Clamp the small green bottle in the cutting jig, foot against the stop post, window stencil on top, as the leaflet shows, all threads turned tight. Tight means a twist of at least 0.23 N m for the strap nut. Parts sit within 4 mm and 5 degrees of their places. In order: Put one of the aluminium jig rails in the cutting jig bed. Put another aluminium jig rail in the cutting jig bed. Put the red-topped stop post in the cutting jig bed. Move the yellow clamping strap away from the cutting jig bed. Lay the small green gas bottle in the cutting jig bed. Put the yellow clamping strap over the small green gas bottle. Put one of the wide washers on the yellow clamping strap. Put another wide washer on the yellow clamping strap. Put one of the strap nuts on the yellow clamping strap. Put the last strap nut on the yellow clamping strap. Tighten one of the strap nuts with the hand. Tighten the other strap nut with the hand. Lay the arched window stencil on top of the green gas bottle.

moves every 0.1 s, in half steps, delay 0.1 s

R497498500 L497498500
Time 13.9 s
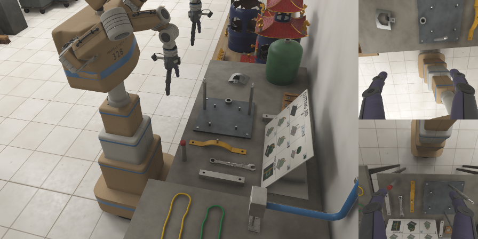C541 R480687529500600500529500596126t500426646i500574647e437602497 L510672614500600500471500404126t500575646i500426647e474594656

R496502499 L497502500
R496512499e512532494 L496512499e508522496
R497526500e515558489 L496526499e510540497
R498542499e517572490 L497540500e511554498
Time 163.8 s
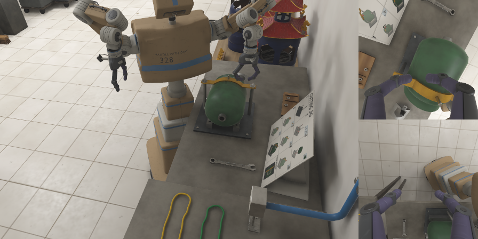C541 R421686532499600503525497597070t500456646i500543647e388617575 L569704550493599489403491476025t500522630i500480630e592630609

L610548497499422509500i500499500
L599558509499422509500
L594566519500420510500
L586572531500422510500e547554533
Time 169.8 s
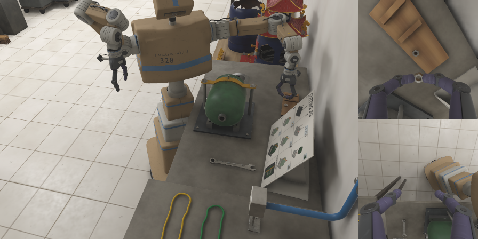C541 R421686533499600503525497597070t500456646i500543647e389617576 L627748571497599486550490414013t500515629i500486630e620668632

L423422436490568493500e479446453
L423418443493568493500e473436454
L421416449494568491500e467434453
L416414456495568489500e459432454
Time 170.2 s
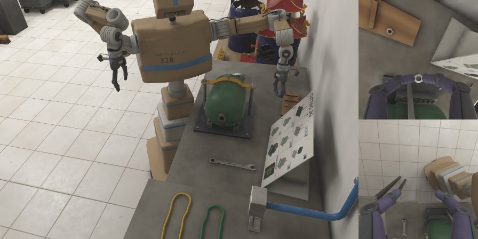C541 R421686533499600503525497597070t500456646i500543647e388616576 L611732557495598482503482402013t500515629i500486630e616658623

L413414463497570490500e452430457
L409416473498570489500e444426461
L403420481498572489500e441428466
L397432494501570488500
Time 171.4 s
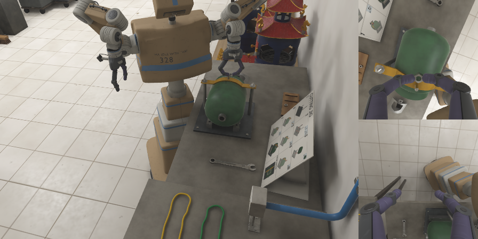C541 R421686533499600503525497597070t500456646i500543647e388616575 L547699557497600492400496495013t500515630i500486630e582622609

L400518569506566495500e459494478
L407528574507566497500
L417532573508562499500i500509495
L448522549506540499500
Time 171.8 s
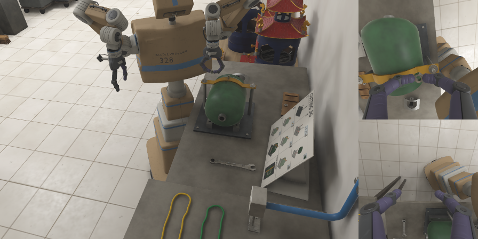C541 R421686533499600503525497597070t500456646i500543647e388617576 L526703571500600498410501543013t500515630i500486630e572620605

L478508521
hold
hold
hold
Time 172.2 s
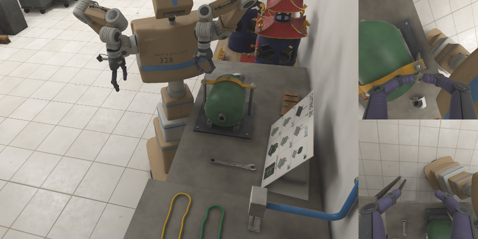C541 R421686532499600503525497597070t500456646i500543647e388617575 L519706577501600500419501559013t500515630i500486630e568620603

hold
L502498504
hold
L503500502
hold
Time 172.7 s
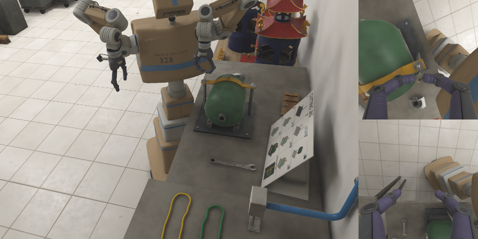C541 R421686533499600503525497597070t500456646i500543647e388617576 L519706578500600500419500558013t500515630i500486630e568620603

hold
hold
L502522504
L501544506
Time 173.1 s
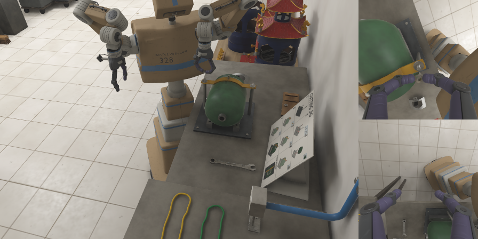C541 R421686533499600503525497597070t500456646i500543647e388617576 L519706577500600500419500558013t500515630i500486630e569620602

L502544504
L500528503
L500514503
hold
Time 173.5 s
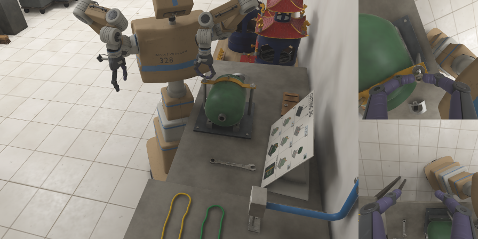C541 R421686532499600503525497597070t500456646i500543647e388617575 L519714578500600500419500558013t500515630i500486630e568624598

hold
hold
L502502504
L500506503
L500504503
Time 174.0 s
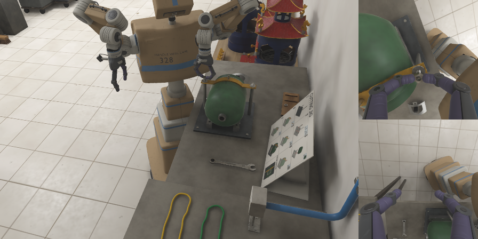C541 R421686533499600503525497597070t500456646i500543647e388617576 L520715578500600500419500558013t500515630i500486630e568624597

hold
hold
L502502501
L502506501
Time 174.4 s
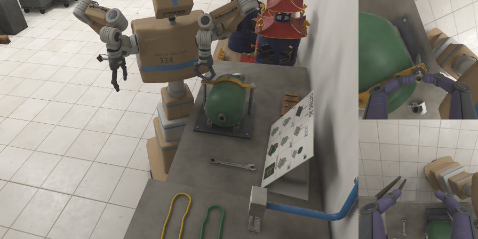C541 R421686533499600503525497597070t500456646i500543647e388617576 L520716578500600500419500558013t500515630i500486630e568625597

L500506503
L500504503
L500502503
hold
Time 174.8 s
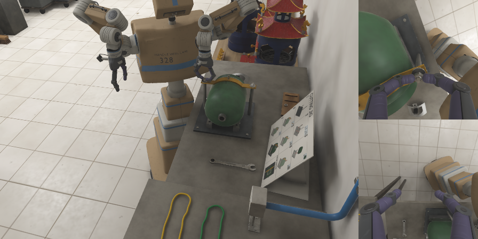C541 R421686532499600503525497597070t500456646i500543647e388617576 L520717578500600500419500558013t500516630i500486630e568626596

hold
Lt500498499i500505498
L500498503500502500500t500501500i500501500
L500496503t500502500i500498500
L500490503499500502500t500504500i500496500
L500474503t500504500i500496500
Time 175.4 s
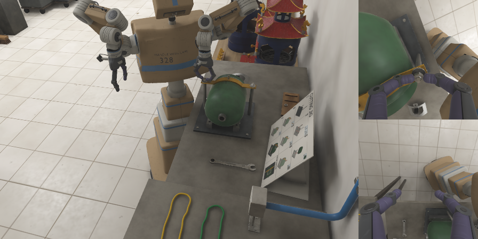C541 R421686532499600503525497597070t500456646i500543647e388617576 L519717578500600500419500559016t500517630i500485631e568626596

L502458504t500502500i500496500
L500444503t500501500e498474530
L500442503e497472532
L500462503
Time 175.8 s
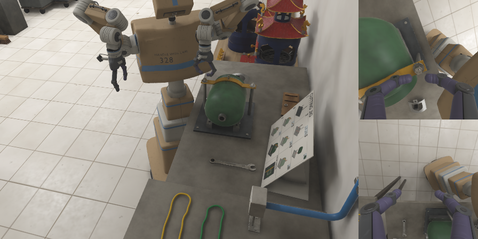C541 R421686533499600503525497597070t500456646i500543647e388617576 L519708578500600500419500559023t500520630i500481630e569622600

hold
hold
hold
hold
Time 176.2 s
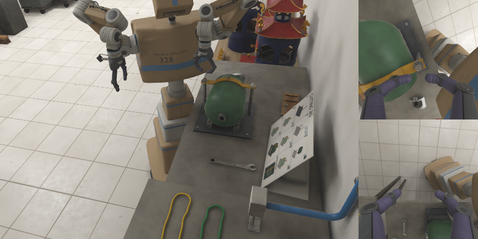C541 R421686532499600503525497597070t500456646i500543647e388616575 L519705578500600500419500559024t500521630i500480630e569620603

hold
L539482469497474500500t500501500i500498500
L579468433493446503500
L602466420492434504500
L609472425492432504500
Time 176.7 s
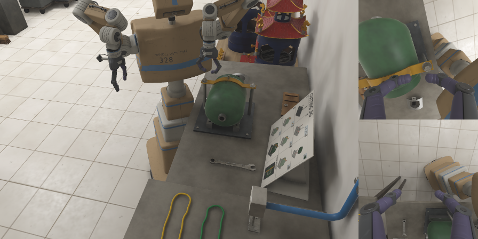C541 R420686533499600503525497597070t500456646i500543647e388616575 L527702571499600498410500543026t500521630i500479631e573620605

L613482433492432504500
L622494441491430506500
L627508452493430507500
L628518460494430505500e548530512
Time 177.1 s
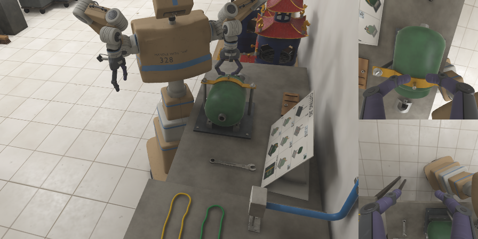C541 R421686532499600503525497597070t500456646i500543647e388616575 L550699556496600492400496496026t500521630i500478631e583624608

L626530471494430505500e548534512
L627540479494428508500e552542512
L623554491496428509500
L615566503497428508500
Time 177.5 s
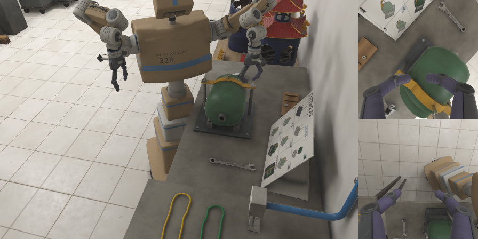C541 R421686533499600503525497597070t500456646i500543647e388617576 L575705548495599487415489449027t500521630i500478631e594631611

L603576516500428507500
L597584529500426507500
L590590539503428507500
L583590546504430508500
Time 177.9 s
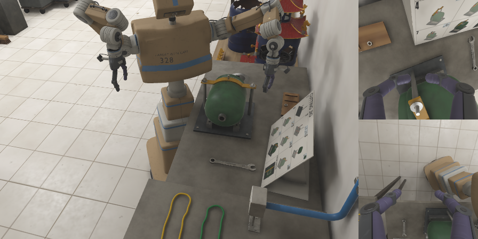C541 R421686533499600503525497597070t500456646i500543647e388617576 L598721551496599485453484413027t500521630i500478631e606644615

L583590553507430507500
L581586559509430504500
L578580562512432501500
L578576567513430502500
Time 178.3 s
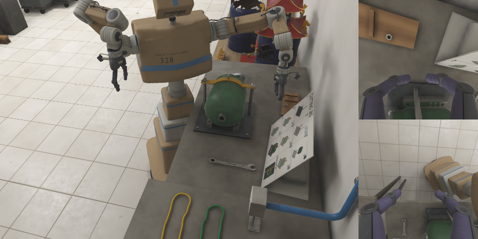C541 R421686533499600503525497597070t500456646i500543647e388617576 L616740561497599488502488401027t500521630i500478631e614656621

L579574572516428501500e515552510
L575566570516432499500e510550502
L545540547511458498500
L515512518504484498500
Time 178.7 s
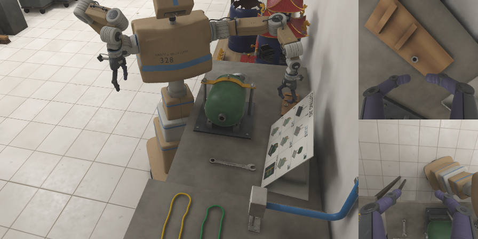C541 R421686533499600503525497597070t500456646i500543647e388617576 L633756575499600498550499414027t500521630i500478631e618667624

hold
hold
hold
hold
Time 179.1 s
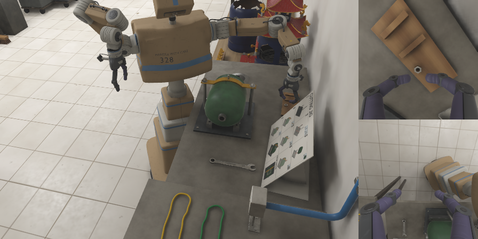C541 R421686533499600503525497597070t500456646i500543647e388617575 L635758577500600500556500417027t500521630i500478631e618668624

hold
L496494499
hold
hold
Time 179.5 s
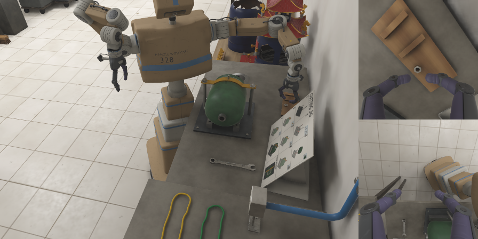C541 R421686533499600503525497597070t500456646i500543647e388616575 L635758577500600500556500417027t500521630i500478631e618668624

hold
L495522504
L495546504499498502500
L497548505e503532492
L498532503
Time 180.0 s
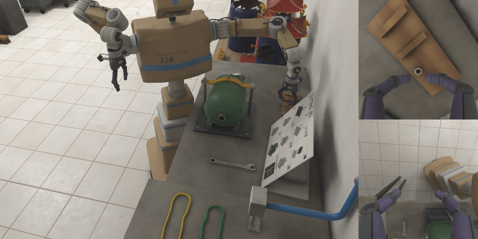C541 R421686533499600503525497597070t500456646i500543647e388616575 L634763577500600500557500418027t500521630i500478631e618670623

L498516503
hold
Lt500501501
hold
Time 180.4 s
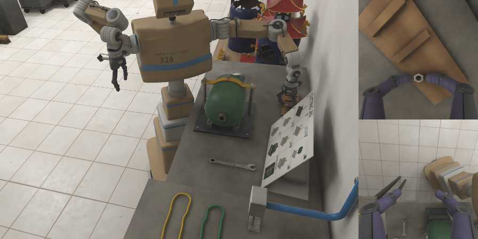C541 R421686533499600503525497597070t500456646i500543647e388616575 L634768577499600500557500418026t500521629i500479630e618673623

Lt500495501i500504501
hold
Lt500496500i500505500
Lt500497500i500505500
Li500505500
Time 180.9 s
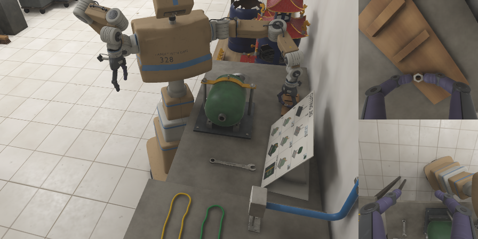C541 R421686533499600503525497597070t500456646i500543647e388616575 L634767577499600500557500418018t500517630i500482630e618673623

Lt500498500i500505500
Lt500501500i500501500
Lt500499499i500503498
Lt500497498i500506497
Li500506497
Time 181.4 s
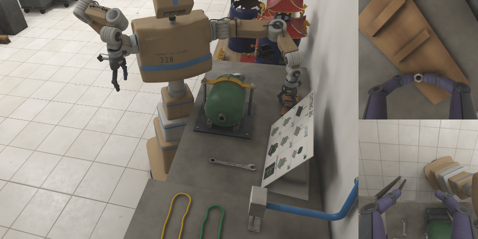C541 R421686533499600503525497597070t500456646i500543647e388616575 L634768577499600500557500418014t500516629i500486630e618673623

Lt500495498i500507497
L496490502
L496478502
L497458500i500507497
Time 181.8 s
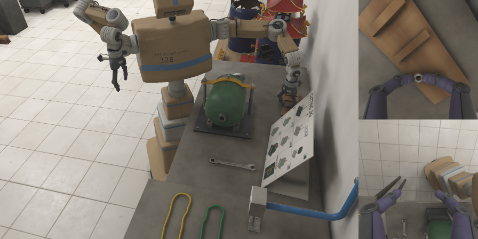C541 R421686533499600503525497597070t500456646i500543647e388616575 L634767577499600500557500418012t500515629i500486630e618673623

L499444502
L497456500
hold
hold
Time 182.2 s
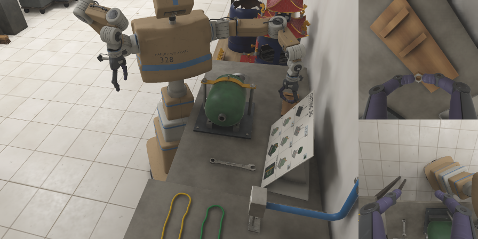C541 R421686533499600503525497597070t500456646i500543647e388616575 L634759577499600499557500418012t500515629i500486630e618670625

hold
L498496503
Rt500495502i500505501
Rt500485503i500515502
